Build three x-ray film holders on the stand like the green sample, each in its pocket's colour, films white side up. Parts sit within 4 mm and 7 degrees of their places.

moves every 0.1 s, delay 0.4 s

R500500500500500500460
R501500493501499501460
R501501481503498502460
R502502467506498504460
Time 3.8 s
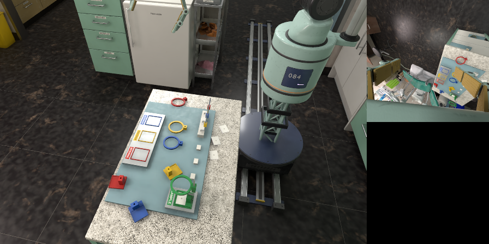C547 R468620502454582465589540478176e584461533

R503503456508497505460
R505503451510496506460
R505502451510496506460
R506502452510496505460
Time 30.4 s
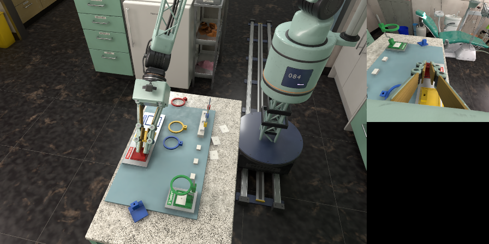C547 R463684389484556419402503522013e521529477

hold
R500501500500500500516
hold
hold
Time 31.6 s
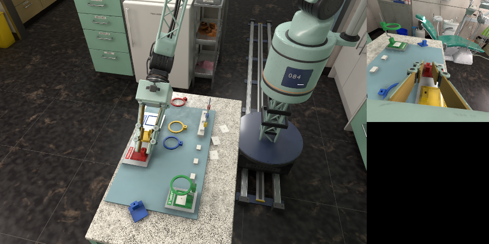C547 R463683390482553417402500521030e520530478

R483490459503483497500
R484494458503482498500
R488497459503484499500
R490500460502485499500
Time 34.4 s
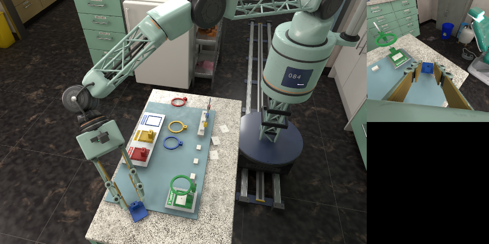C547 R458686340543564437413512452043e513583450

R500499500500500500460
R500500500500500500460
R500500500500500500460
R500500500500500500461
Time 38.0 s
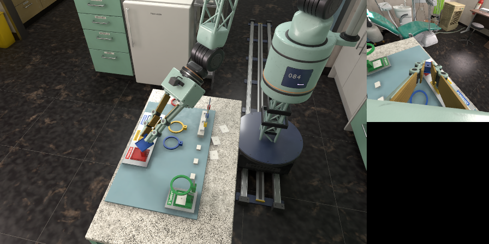C547 R468672396437562453441501581021e549507458

R503500525503521502500
R503501526503522502500
R503502526503522502500
R504504526503521502500
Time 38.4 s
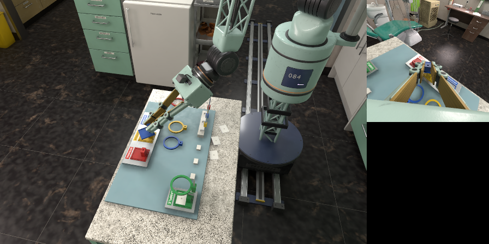C547 R470671407426562474466499594021e556505452

R503506525502519502500
R502509522502517502500
R501511516502514501500
R500514509502511501500
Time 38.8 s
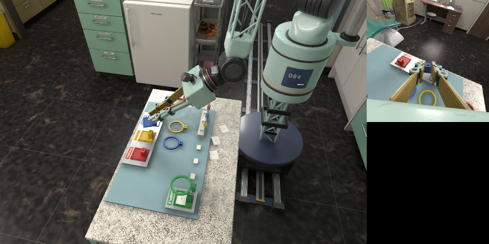C547 R473672419421562498494495600021e562506445

R498513504501507501500
R498510500
R499507499500501500500
hold
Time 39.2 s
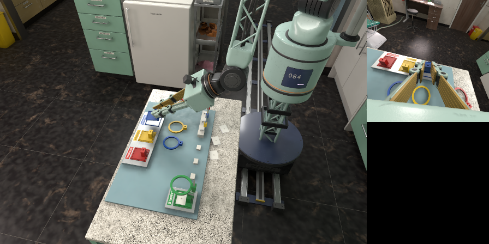C547 R475675428422561515514494599021e562510439

hold
hold
R499502499
R499505499
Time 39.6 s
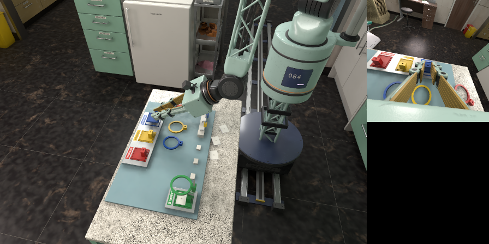C547 R474680429423560521521492597021e561516436

R499506499
R499504499
R499503499
R499503499499500501500
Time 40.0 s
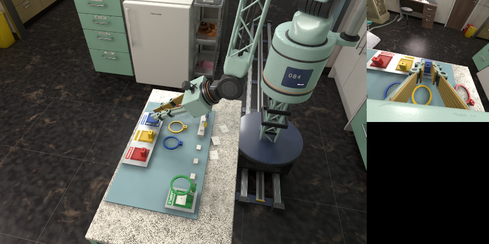C547 R474681429423560521521493598021e561516435

R500504500498500504500
R501505501496499506500
R502504501496500506500
R501503500497501504500
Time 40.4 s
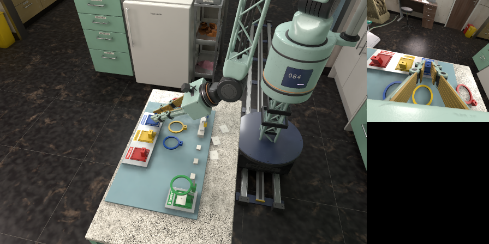C547 R474683429423560521521493598021e560518434

R501502500499501502500
hold
hold
R500500499500500500517
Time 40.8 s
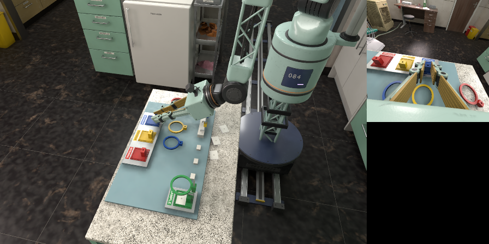C547 R474684429418555517520500598021e559521432

hold
hold
R500500500500500500500
hold
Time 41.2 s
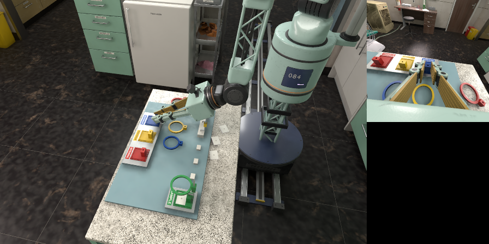C547 R475685429418554517520501598021e558523431

hold
R501499500
R505491499
R513481497500499500500
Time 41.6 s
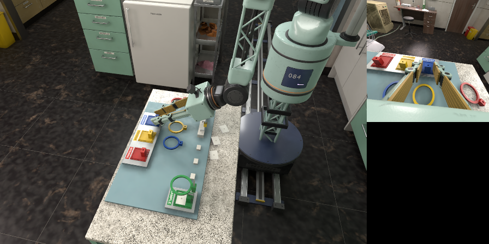C547 R475685429418554517521501598038e559523431

R525474493501497500500
R535474489501495499517
R541476487502493499500
R544477486502492499500
R545480485502492500500
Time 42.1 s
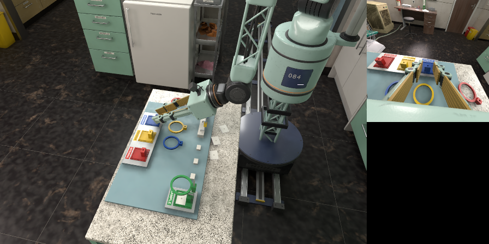C547 R476682429418554517520501598038e562519432

R547482484502492500500
R548486484502492499500
R549489484502492499500
R549495483502491499500
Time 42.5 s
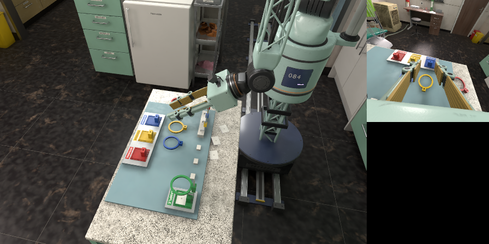C547 R494670423417555509510499600055e576507432

R548501482502491499500
R544511484502492500500
R537521486502493500500
R525528489502494499500
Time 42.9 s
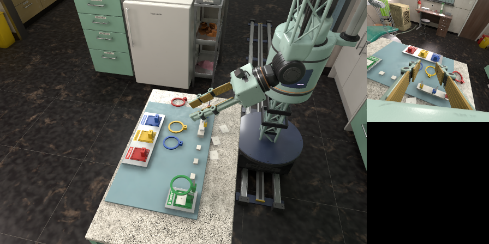C547 R514663417416555499497496600055e592500429

R515530495501496499500
R506527498500497499500
R502522498500497499500
R499515499
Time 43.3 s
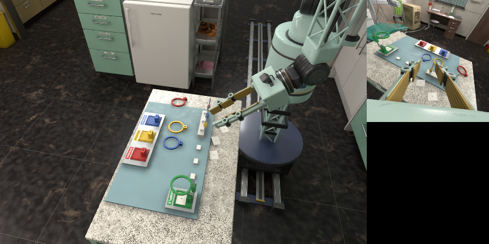C547 R533667409417555491485494599055e604503421

R499510500
hold
hold
hold
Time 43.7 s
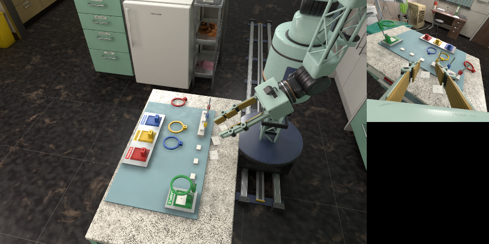C547 R537678408418555487480493598055e603514411

R499508500
R497516500
R496522499
R496523499
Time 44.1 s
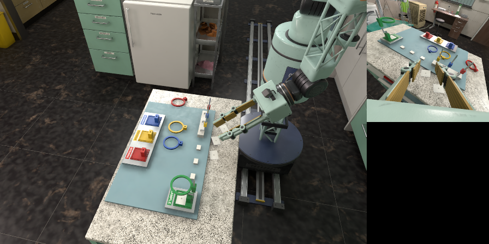C547 R536681408418555487479493598055e602516410

R498518500
R498512500500500500500
R500505500
hold
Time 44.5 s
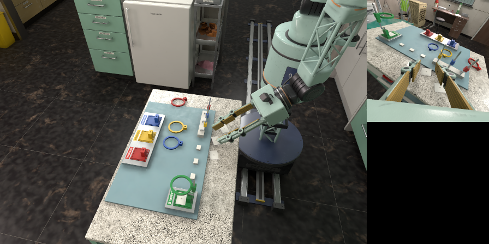C547 R535685408418556487479493598055e600522407

hold
R500500500500500500482
hold
hold
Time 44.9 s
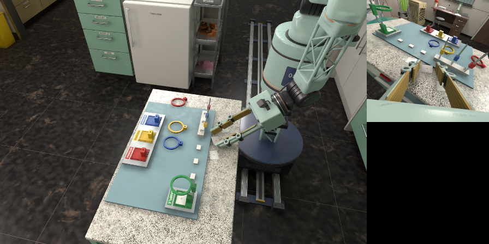C547 R534692408418555487480493598055e598528403

hold
hold
hold
hold
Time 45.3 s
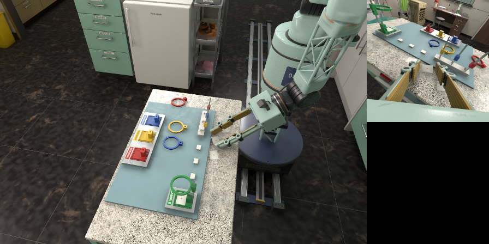C547 R534692408418555487480493598055e598528403

R500500500500500500496
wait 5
R498490496
R494480491500502499500
R484473484500504498500
R473471479500506497500
R463473479499507497500
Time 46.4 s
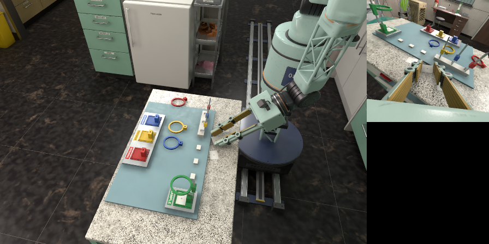C547 R535692408418555487480493598040e598528403

R457476481498507497500
R452482484498506497500
R449486486498507497500
R448490489498507497500
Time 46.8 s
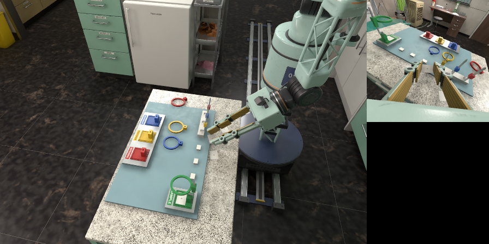C547 R528682401418557492485493599040e598516412

R447493490497507498500
R447496492497507498500
R446498493498507498500
R446501494498507498500
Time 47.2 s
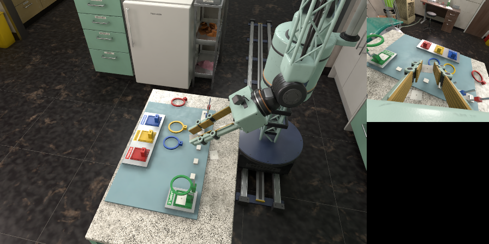C547 R508674394421561500496495600040e590508422

R447503495497507499500
R451505496497505500500
R456508497498504500500
R464510498499503500500
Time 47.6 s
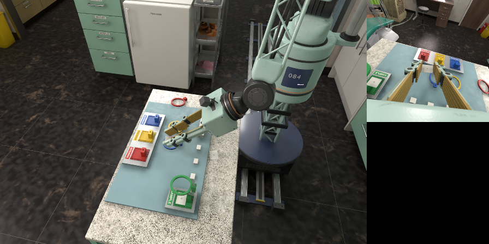C547 R485671390425565508508497600040e578510427

R473514498499503500500
R486517500
R497519500
R503515500
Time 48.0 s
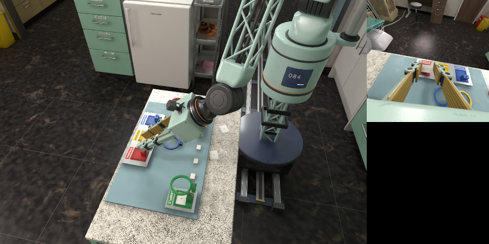C547 R467673389428568514517499598040e566518429

R503510500
R502505501
hold
hold
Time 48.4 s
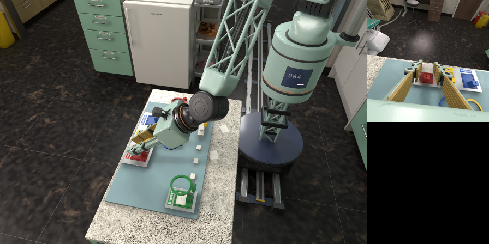C547 R457680388429569516521500598040e561525427

hold
R501504500
R502506500
R502507500
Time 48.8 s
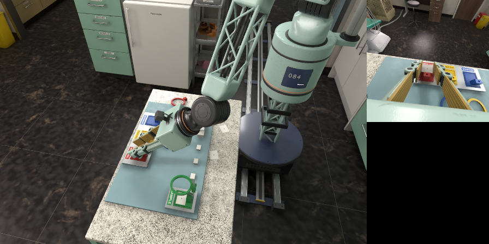C547 R458682388429568515521500598040e561527426

R501505500
hold
R500501500499500500510
hold
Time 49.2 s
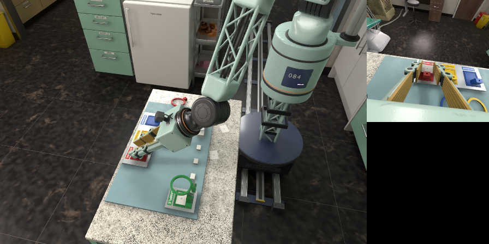C547 R458683388429568516521500598040e560528426

R500501500500500500500
hold
hold
hold
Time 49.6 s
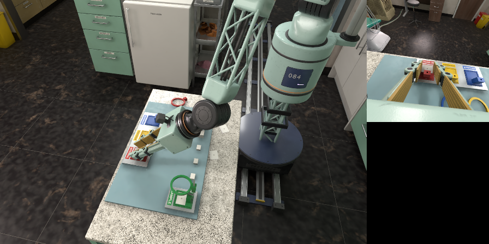C547 R458685388429568515521500598040e560529425

R504491499
R510482499
R523478500500498501500
R535484501500497501500
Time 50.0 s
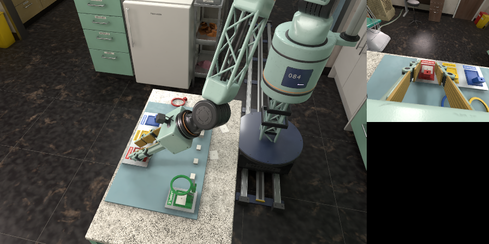C547 R458685388429568515521500598050e560529425

R545488502501496502500
R550491502501496502505
R552494503501496503500
R553496503502496503500
